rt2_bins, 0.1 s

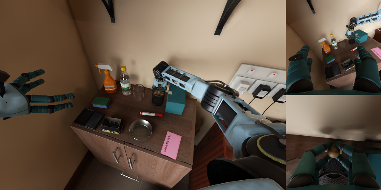R 636 -412 813, 31 -25 -92, -63 -78 0, 3, tips 19 -8 130, 19 11 130, -19 11 130, -19 -9 130. L 499 87 1126, 55 -75 -37, -83 -49 -26, 112, tips 19 66 131, 19 -66 131, -19 -66 131, -19 66 131. Camera 126 -36 1393, 62 -30 -72, -44 -90 0

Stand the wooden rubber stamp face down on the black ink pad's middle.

0 128 128 128 128 128 128 255 128 128 128 128 128 128 128 128 128 128 128 128 128 128 128 128 128 128 0 128 128 128 128 128 128 128 128 128 128 128 128
